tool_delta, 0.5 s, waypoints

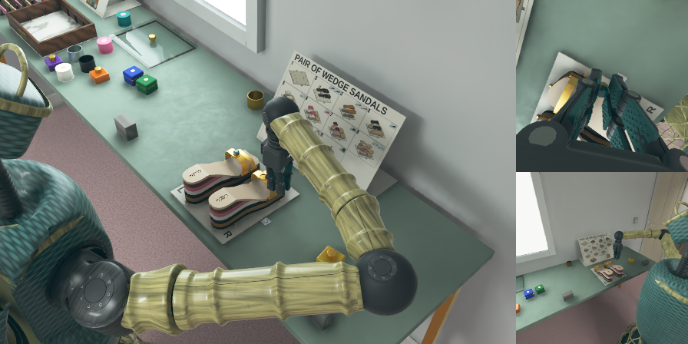R 58 1022 994, 1 100 0, -59 0 -81, 13. Base. Camera 1138, 0 70 71, 100 0 0

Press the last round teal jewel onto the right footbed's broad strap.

R433476503501499500492 B500500500
